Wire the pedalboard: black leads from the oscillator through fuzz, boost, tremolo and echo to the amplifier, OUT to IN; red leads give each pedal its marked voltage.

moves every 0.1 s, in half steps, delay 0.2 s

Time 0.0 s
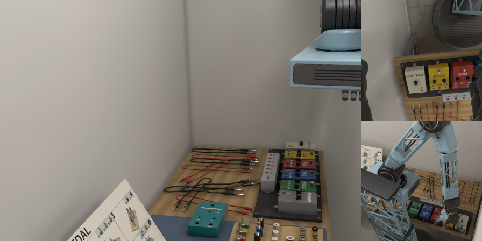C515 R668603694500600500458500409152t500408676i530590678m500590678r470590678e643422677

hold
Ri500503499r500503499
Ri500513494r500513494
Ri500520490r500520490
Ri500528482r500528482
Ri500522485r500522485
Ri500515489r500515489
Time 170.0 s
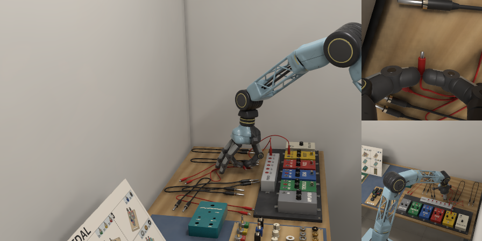C515 R555672679491600499402491484002t500486659i530597675m500511660r470597675e627545605

R500526500
R500528500
R503522501t500504498m500495498
R503512501t500501499m500498499
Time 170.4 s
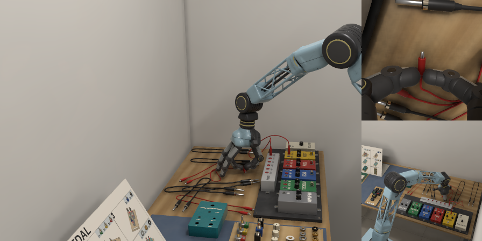C515 R555676679491600498402491484002t500486659i530594677m500511660r470595676e626546606

Rt500499500m500501500
hold
Rt500498500m500502500
hold
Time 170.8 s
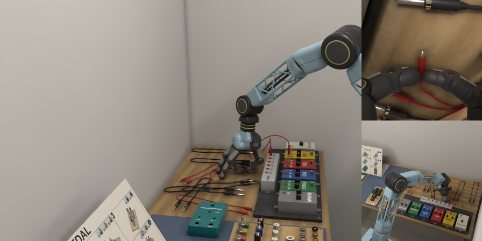C515 R556678679490600498402490484003t500485658i530596676m500512660r470595676e626547607

hold
hold
hold
Ri500498501
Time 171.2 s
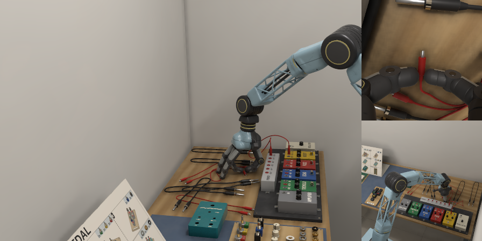C515 R556678679490599498402490484006t500484659i530596676m500513660r470595676e626547607

hold
hold
R498502501501502497500i500497501
R498502501502502495500t500501500i500505498m500499500r500508496
R499502503t500504500i500529481m500496500r500530481
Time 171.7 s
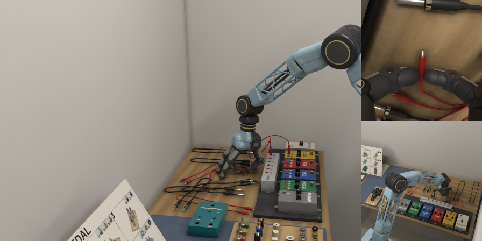C515 R556678679490599498402490484006t500484658i530596676m500513660r470595676e626547607

Rt500505500m500495500
Rt500500499m500498500
Rt500501498i500506495m500497498r500505495
Rt500503497i500496503m500494496r500496503
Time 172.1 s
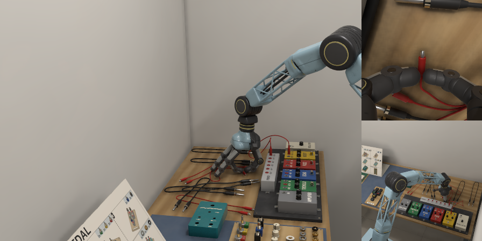C515 R555678680492600499402492484002t500486659i530620661m500512661r470621660e625548606

Ri500493506r500493506
Rt500504498i500492506r500492506
Ri500492506r500492506
Ri500492506r500492506
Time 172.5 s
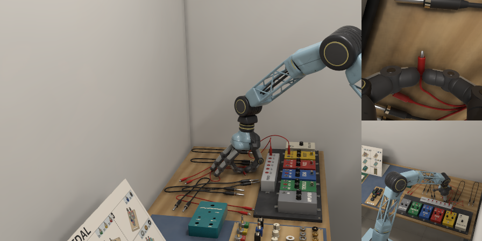C515 R555678680492600499402492484003t500485658i530619662m500511660r470619662e624548606

Ri500492505r500492505
R500494500i500492505r500492505
R500488500i500492505r500492505
R500478500i500492505r500492505
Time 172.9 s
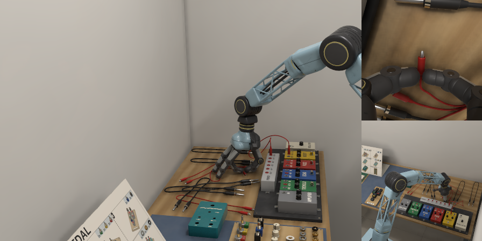C515 R555678680492600499402492484003t500485658i530609669m500511660r470609669e624548606

R498468501i500493504r500492505
R498472501
R499488498
hold
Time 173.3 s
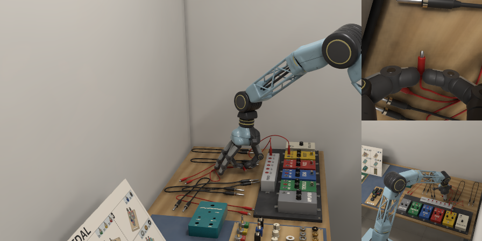C515 R555673680492600499402492485003t500485658i530600674m500511660r470600674e626546605

R500500500i500498501
hold
R500510500
R500524500501498502500
R500528500
